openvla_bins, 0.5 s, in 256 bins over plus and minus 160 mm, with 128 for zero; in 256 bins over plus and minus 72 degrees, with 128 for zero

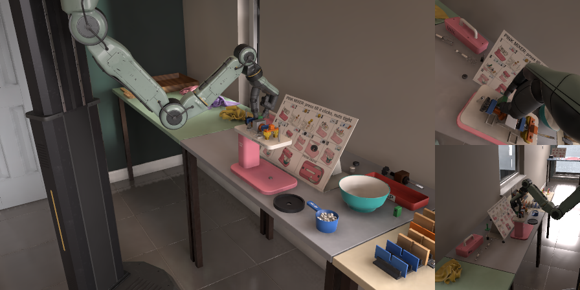R 173 -123 1578, -12 94 30, 88 -4 47, 7, tips 20 37 148, 21 72 150, 8 54 76, -13 52 67. Base. Camera 1549, -3 -92 -39

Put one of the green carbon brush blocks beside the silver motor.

127 133 129 130 126 125 0 128 128 128 128 128 128 128 128 128 128 128 128 128 128 128
